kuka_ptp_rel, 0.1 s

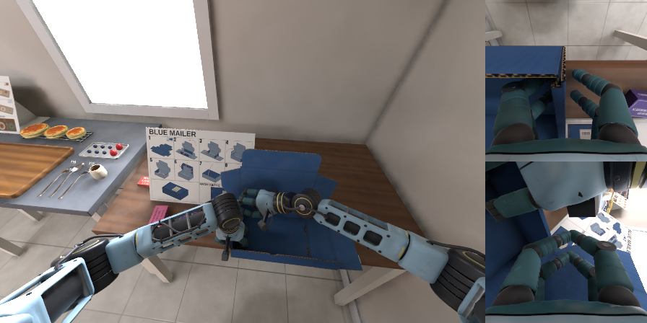R joints 48 38 -72 99 -95 29 147, 493 37 900, 26 82 -50, 15 48 87, 0, tips 19 1 127, 19 9 132, -19 7 131, -19 -1 126. L joints 39 26 -66 105 38 -94 -28, 416 61 806, 14 -1 -99, 5 100 0, 24, tips 19 16 130, 19 -24 131, -19 -24 131, -19 14 130. Torso joints 713. Base. Head 4 42. Camera 137 6 1419, 74 5 -67, 7 -100 0

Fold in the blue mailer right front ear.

R: PTP_REL {A1 -0.04, A2 3.03, A3 0.56, A4 2.15, A5 1.69, A6 1.86, A7 -1.11}
R: SET_thumb({thumb_x -0.2, thumb_y -20.0, thumb_z 8.1})
R: SET_index({index_x 0.0, index_y 22.5, index_z 13.5})
R: SET_middle({middle_x 0.0, middle_y 22.5, middle_z 13.5})
R: SET_ring({ring_x 0.0, ring_y -21.5, ring_z 11.0})
L: PTP_REL {A1 0.31, A2 -0.59, A3 0.05, A4 -0.78, A5 0.21, A6 -0.37, A7 0.01}
L: GRIP(82.8)
L: SET_thumb({thumb_x 0.0, thumb_y 7.7, thumb_z -0.1})
L: SET_index({index_x 0.0, index_y -5.9, index_z 0.2})
L: SET_middle({middle_x 0.0, middle_y -6.6, middle_z -0.3})
L: SET_ring({ring_x 0.0, ring_y 7.9, ring_z -0.1})
